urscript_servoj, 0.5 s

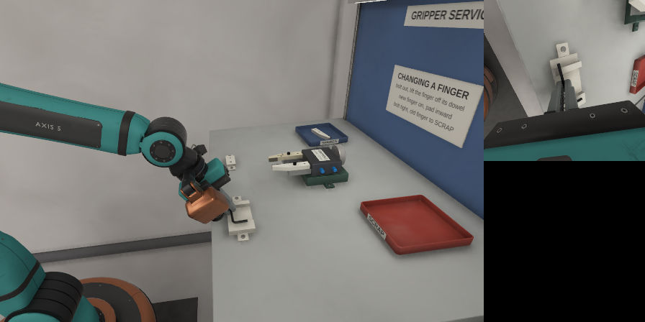R joints 21 -18 128 1 39 88, 535 -177 885, 49 -17 -86, 80 -30 52, 4. Base. Camera 330 -656 1291, 41 78 -47, 87 -49 -6
servoj([0.3645, -0.3149, 2.2378, 0.0246, 0.6734, 1.5437])
rq_move(245)
set_base([0.000, 0.000, 0.0000])

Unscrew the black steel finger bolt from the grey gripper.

servoj([0.3639, -0.3142, 2.2406, 0.0240, 0.6705, 1.5443])
rq_move(210)
